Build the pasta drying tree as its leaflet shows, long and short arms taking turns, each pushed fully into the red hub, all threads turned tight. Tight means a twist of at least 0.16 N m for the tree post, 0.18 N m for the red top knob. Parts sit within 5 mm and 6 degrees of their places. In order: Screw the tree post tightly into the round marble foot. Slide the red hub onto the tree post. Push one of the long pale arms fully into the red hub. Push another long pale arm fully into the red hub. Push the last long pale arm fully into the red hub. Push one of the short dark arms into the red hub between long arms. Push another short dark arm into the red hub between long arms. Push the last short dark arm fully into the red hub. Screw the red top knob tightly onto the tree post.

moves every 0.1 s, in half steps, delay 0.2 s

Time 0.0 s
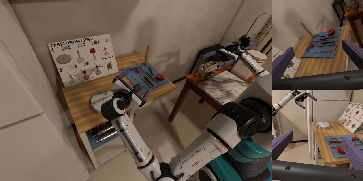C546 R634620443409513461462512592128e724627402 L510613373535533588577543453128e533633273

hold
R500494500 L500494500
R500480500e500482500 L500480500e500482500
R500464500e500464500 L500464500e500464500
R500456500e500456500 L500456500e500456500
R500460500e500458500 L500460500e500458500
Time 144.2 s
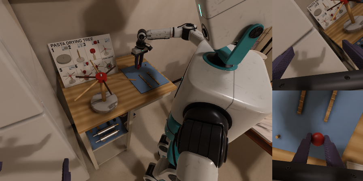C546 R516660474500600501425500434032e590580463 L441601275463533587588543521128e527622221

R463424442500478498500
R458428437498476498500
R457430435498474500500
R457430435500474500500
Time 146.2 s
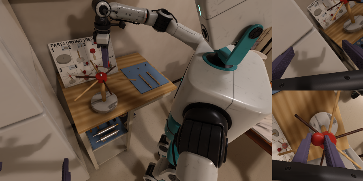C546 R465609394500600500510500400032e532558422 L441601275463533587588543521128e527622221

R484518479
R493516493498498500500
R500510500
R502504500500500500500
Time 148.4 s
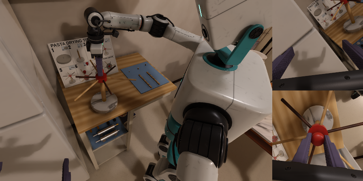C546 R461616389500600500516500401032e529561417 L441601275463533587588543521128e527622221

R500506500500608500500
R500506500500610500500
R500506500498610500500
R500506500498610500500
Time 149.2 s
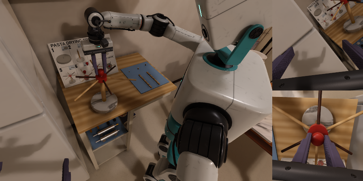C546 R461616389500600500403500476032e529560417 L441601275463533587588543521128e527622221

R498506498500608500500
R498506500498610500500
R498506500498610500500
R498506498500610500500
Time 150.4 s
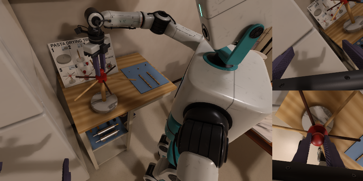C546 R461616389500600500563500578032e530557417 L441601275463533587588543521128e527622221

R498508502500610500500
R498508502500610500500
R498508502500610500500
R498508502500602500515
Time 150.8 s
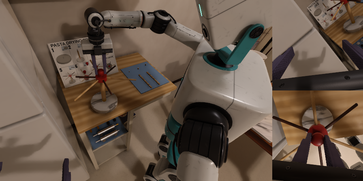C546 R461616389500600500600500506032e530556417 L441601275463533587588543521128e527622221

R500508502500568500500
R500508502500530500500
R498504500
hold
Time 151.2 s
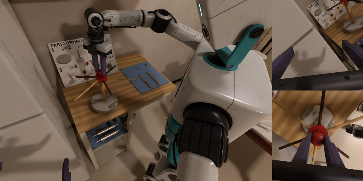C546 R461617389500600500585500447047e530555417 L441601275463533587588543521128e527622221

hold
hold
hold
hold
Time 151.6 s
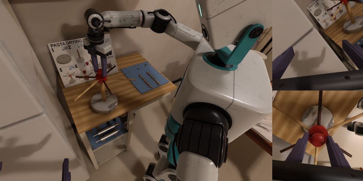C546 R461617389500600500584500446047e530555417 L441601275463533587588543521128e527622221

R500500500500456500500
R500500500500412500500
R500502500500398500500
R500502500500396500500
R500500500500396500500
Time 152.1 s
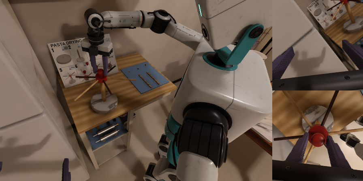C546 R461617389500600500600500496047e530556417 L441601275463533587588543521128e527622221

R500498500500396500500
R500500500500396500500
R500502500500396500500
R500500500500398502500
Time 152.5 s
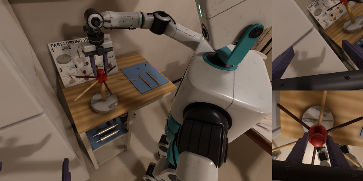C546 R461617389500600500573500569047e530557417 L441601275463533587588543521128e527622221

R500500500500398502500
R500500500500396500500
R500500500500396500500
R500500500500396500500
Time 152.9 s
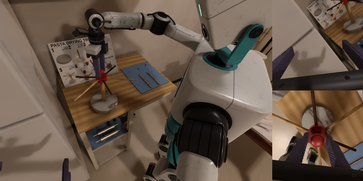C546 R461617389500600500502500600047e530559418 L441601275463533587588543521128e527622221

R500500500500396500500
R500500500500396500500
R500500500500396500500
R500500500500396500500
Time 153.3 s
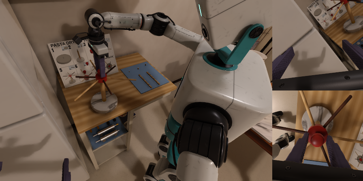C546 R461617389500600500430500571047e530560418 L441601275463533587588543521128e527622221

R500500500500398500500
R500500500500398500500
R500500500500396500500
R500500500500396500500
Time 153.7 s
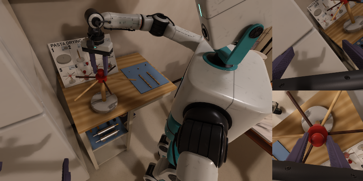C546 R461617389500600500400500500047e530560418 L441601275463533587588543521128e527622221

R500500500500396500500
R500500500500396500500
R500500500500396500500
R500502500500398500500
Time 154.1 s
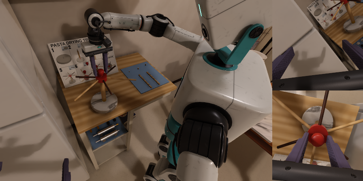C546 R461617389500600499430500428047e529561418 L441601275463533587588543521128e527622221

R500502500500404500460
R500500500500436502460
R500500500500474502460
R500500500502494500463
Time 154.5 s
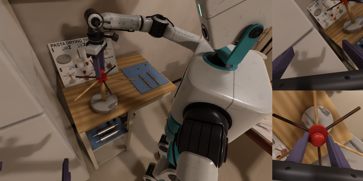C546 R461617389500600499489499401037e529562418 L441601275463533587588543521128e527622221

R500500500
hold
R500500500500500500500
hold
hold
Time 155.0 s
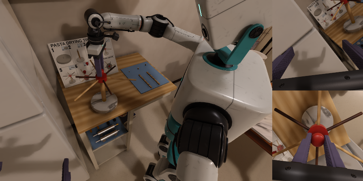C546 R461617389500600500492500400032e529562417 L441601275463533587588543521128e527622221

R500500500500544500500
R500500500500588500500
R500500500500602500500
R500500500500604500500
R500500500500604500500
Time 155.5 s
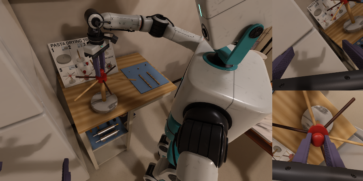C546 R461617389500600500443500418032e529561418 L441601275463533587588543521128e527622221

R500500500500604500500
R500500500500604500500
R500500500500604500500
R500500500500604500500
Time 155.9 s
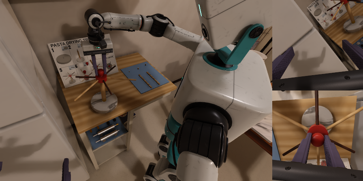C546 R461617389500600500401500484032e529561418 L441601275463533587588543521128e527622221

R500500500500604500500
R500500498500604500500
R498500498500604500500e501488496
R498500500498604500500
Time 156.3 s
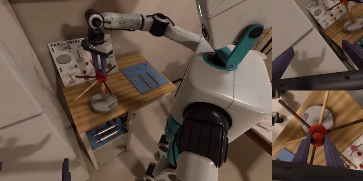C546 R461617389500600500419500559032e530560418 L441601275463533587588543521128e527622221

R498500500498604500500
R498500500500604500500
R498500500500604500500
R498500500500604500500
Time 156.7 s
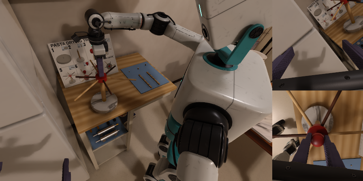C546 R461617389500600500486500599032e530558417 L441601275463533587588543521128e527622221

R498500500500604500500
R498500500500604500500
R498500500500604500500
R498500500500604502500
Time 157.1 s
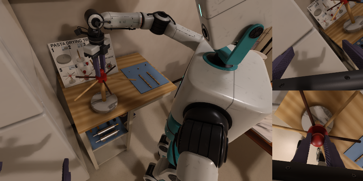C546 R461617389500600500561499579032e530557417 L441601275463533587588543521128e527622221

R498500500500604502500
R498500502500604500500
R498500500500604500500
R498500500500604502500
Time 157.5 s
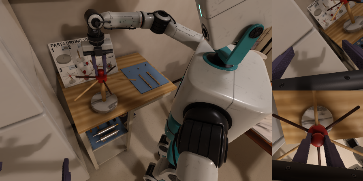C546 R461617389501600500599499512032e530556417 L441601275463533587588543521128e527622221

R500500502500596502515
R498500502500562500500
R498500500500526500500
R500500500500508502500
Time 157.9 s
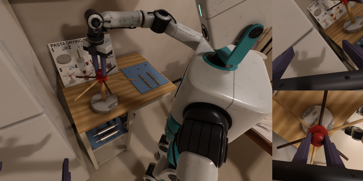C546 R461618389501600500586499449032e530555416 L441601275463533587588543521128e527622221

hold
hold
R500500500
hold
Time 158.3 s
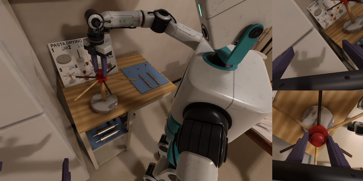C546 R461617389500600500584500446047e530555417 L441601275463533587588543521128e527622221

hold
R500500500500456500500
R500500500500412500500
R500500500500398500500
R500500500500396500500
R500500500500396500500
